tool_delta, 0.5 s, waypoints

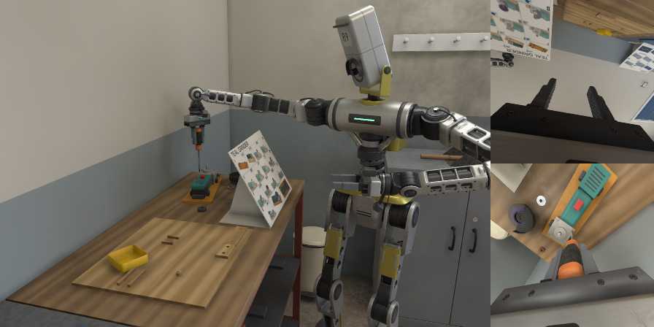R -214 369 1696, 0 100 -1, -73 0 -68, 29. L 266 369 1105, -99 0 16, -16 0 -99, 60. Base. Camera 584, 0 27 96, 100 1 0

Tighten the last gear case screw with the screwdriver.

R500500510500501513490 L500500500500500500500 B500500500
